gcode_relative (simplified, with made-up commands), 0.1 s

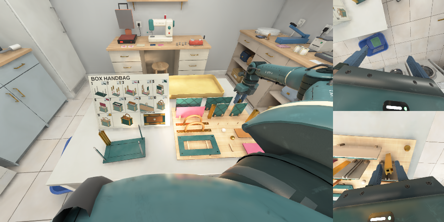R 366 -689 105, -1 0 -100, -17 -98 1, 36. L 476 377 426, 0 0 -100, -61 79 0, 110. Base. Head -29 46. Camera 100 -39 585, 61 -34 -72, -49 -87 0

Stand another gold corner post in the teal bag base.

T1 G91 G1 X-0.2 Y0.2 Z-3.5
